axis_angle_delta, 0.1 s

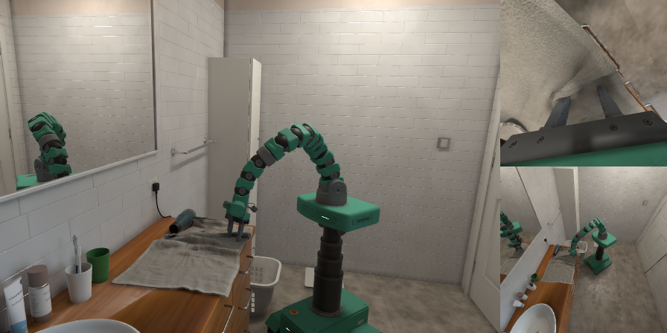R 635 -12 197, 21 6 -98, -22 98 1, 50. Camera 1345 1153 799, -55 -81 -20, -83 55 3

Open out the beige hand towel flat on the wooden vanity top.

position: -1.5 -1.4 -0.2; rotation: -0.34 0.92 -0.20 0.9; gripper: 5.0
